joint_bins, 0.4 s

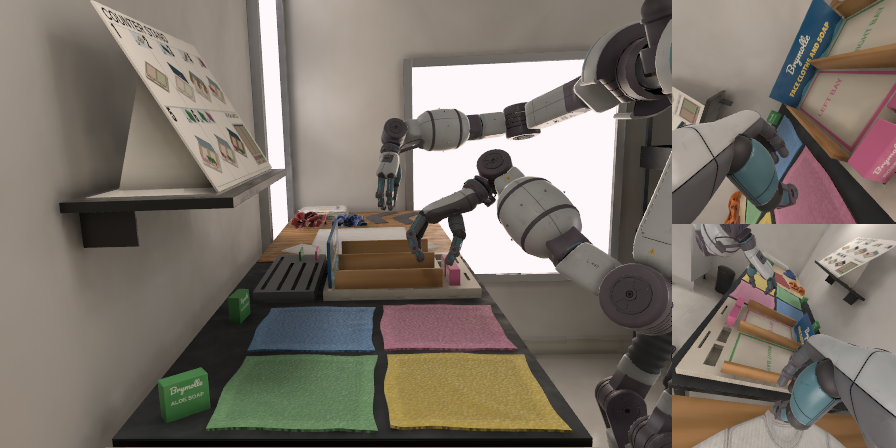R joints 60 71 -47 87 109 -70 -65, 644 -487 178, 1 -1 -100, 34 94 0, 25, tips 21 35 153, 30 81 155, 6 81 155. L joints 36 13 -52 122 -26 -105 22, 558 13 125, 19 47 -86, -98 17 -12, 46, tips 21 -25 153, 30 -92 154, 6 -91 155. Torso joints 528. Base. Camera 703 1245 434, 7 -98 -18, -100 -6 -4

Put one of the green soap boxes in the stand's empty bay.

128 128 128 128 128 128 128 53 128 128 128 128 128 128 128 128 128 125 162 154 140 165 161 116 98 128 128 128 128 128 128 128 128 128 128 128 128 128
